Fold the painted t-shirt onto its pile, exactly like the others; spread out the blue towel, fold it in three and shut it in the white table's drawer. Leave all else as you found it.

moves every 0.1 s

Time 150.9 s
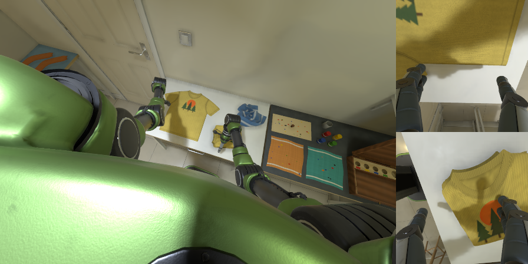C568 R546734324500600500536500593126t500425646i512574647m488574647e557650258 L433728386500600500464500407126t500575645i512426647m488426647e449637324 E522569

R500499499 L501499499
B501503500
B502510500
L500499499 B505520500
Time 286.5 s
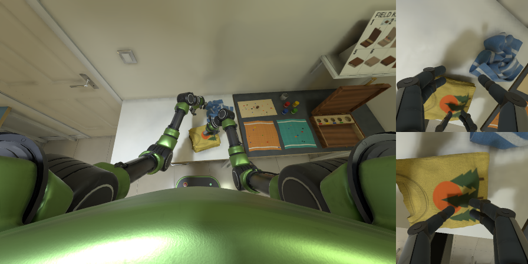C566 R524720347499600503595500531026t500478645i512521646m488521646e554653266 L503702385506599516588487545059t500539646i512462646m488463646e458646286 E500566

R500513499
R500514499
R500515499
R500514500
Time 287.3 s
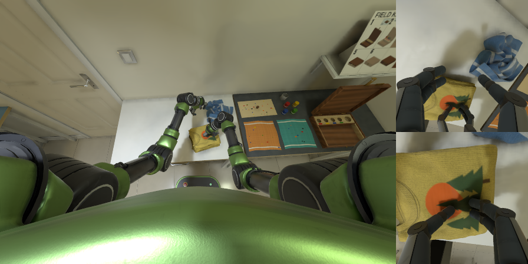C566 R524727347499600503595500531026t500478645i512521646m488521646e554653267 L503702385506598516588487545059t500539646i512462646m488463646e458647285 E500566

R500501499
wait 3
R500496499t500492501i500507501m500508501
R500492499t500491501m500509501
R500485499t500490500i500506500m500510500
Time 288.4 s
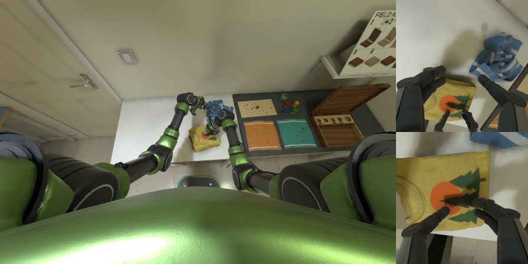C566 R524720348499600504595500531043t500469645i512528646m488530647e554653266 L503702385506598516588487545059t500539646i512462646m488463646e458647285 E500566

R501483499
R503488501500501500500
R507492504500503500500
R515494509501506501500
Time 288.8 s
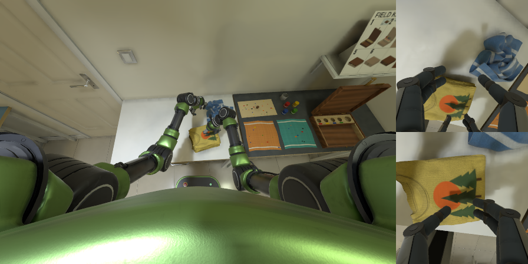C566 R525716348499600504595500531040t500471646i512528646m488528647e555653266 L503702385506598516588487545059t500539646i512462646m488463646e458647285 E500566

R524493514503508502500
R534491521504512502500
R542488526505515503500
R548487529505517503500
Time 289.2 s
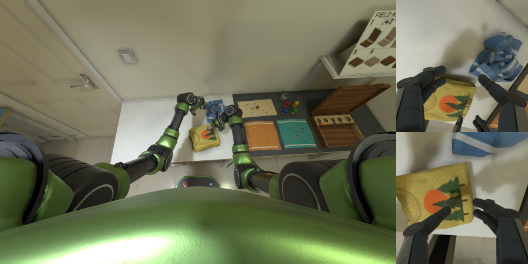C566 R534714354497600507598502520040t500471646i512528646m488528647e556653267 L503702385506598516588487545059t500539646i512462646m488463646e458647285 E500566

R551486531506518503500
R552486531506518503500
R552486532506519503500
R552486532506519503500
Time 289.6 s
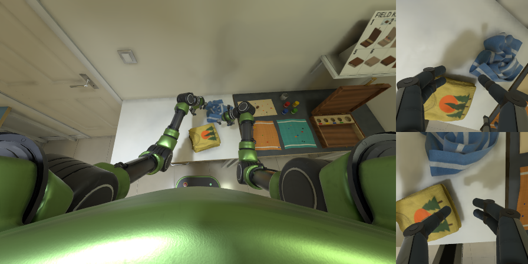C566 R548710363495599513600505503040t500471646i512528646m488528647e559652271 L503702385506598516588487545059t500539646i512462646m488463646e458647285 E500566

R552486532506519503500
R552486531506518503500
R550486531505518503500
R544488527505516503500
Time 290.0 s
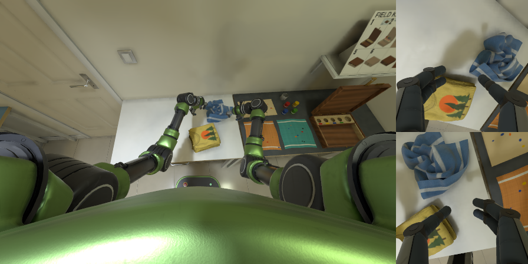C566 R566705375494598521598510481040t500471646i512528646m488528647e564651276 L503702385506598516588487545059t500539646i512462646m488463646e458647285 E500566

R538489523504514502500
R527492516503510501500
R518494510502507500500
R510496506502504500500
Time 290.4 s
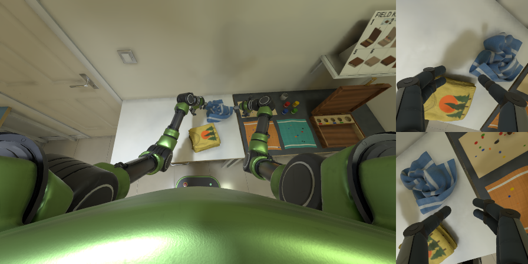C566 R577703381495597524594513469040t500471646i512528646m488528647e567649280 L503702385506598516588487545059t500539646i512462646m488463646e458647285 E500566

hold
hold
hold
hold
Rt500501500m500499500 L499499500501501501500t500492500i500508500m500508500
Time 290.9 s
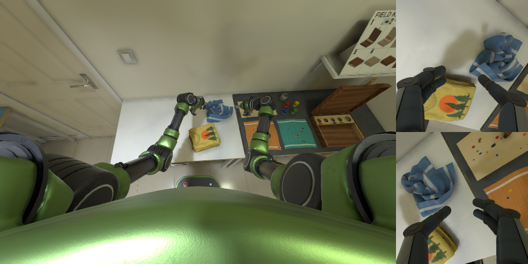C566 R578702382496597526594513467040t500471646i512528646m488528647e568649281 L503702385506598516588487545059t500539646i512462646m488463646e458647285 E500566

Rt500508498i500494499m500493498 L498499501502503502500t500488500i500512500m500512500
R498498500499499500500t500503500i500497500m500496500 L496499503504505504500t500488500i500512500m500512500
Rt500507498i500495499m500494499 L494499505505508506500t500497500i500502500m500502500
R498498502t500514495i500489497m500489497 L492498508508512509500t500488497i500509498m500509498
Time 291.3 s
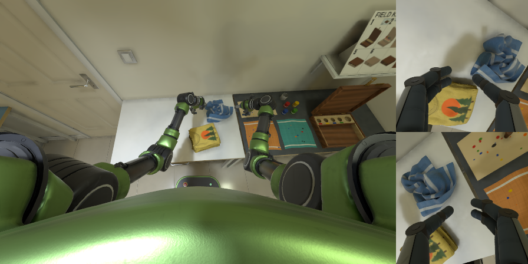C566 R578702383496597525594513467031t500476645i512524646m488524646e568649281 L502702386503598519591489541037t500528646i512473647m488474647e458647285 E500566

R498498502499499499500t500503500i500498500m500498500 L491497510509515512500t500498500i500502500m500502500
R498497503498499499500t500496502i500501501m500502501 L491496512511518514500t500489497i500509498m500509498
R498497503i500505502m500506502 L492495513511519514500t500502501i500501501m500500501
R497497503498499500500 L493494513512520514500i500500501
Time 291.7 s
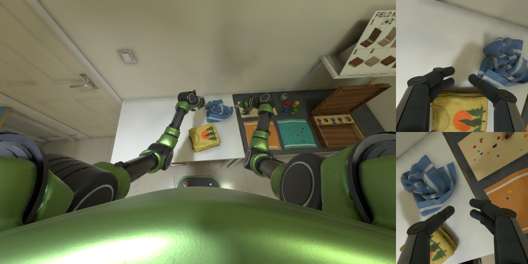C566 R577702384496597523594511468029t500477645i512523646m488522646e568648283 L499701391493595531598500521026t500521644i512478646m488479646e458646287 E500566

R497497503 L493493514512520514500
R497497503499499500500 L494493513511520514500
R498497503499499499500 L495492513511520514500
R498497503498499499500 L497492513511520513500
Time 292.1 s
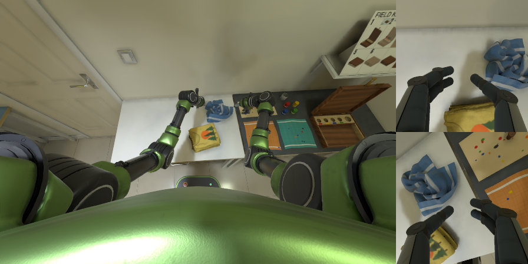C566 R577701385496598522594511469031t500476645i512523646m488523646e568647285 L497699396488588545599514500030t500524645i512477647m488477647e459645288 E500566

R498497503498499499500 L498492512510520513500
R497497503 L499492512510521513500
R497497503498499500500 L500491511510521513500
R497497503498498500500 L502490511510521513500
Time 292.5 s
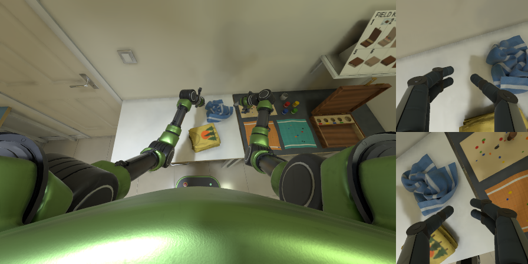C566 R576701386496598520595510470031t500476645i512523646m488523646e569646287 L497697400487581557594529480030t500524645i512477647m488477647e460645289 E500566

R497496503 L503490511510521513500
R497497503499499499500 L504490510509521512500
R497497503499499499500 L505491510509522512500
R498497503498499499500 L506491508508522512500
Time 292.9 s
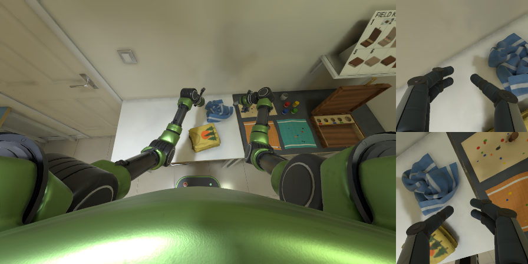C566 R575700387497598518595509471031t500476645i512523646m488523646e569645289 L499694404491573568582544463030t500524645i512477647m488477647e460644290 E500566

R498497503 L507491507508522512500
R498497504498499500500 L507492506508522512500
R497497503 L508492506508522511500
R497496503499499500500 L509492505508522511500
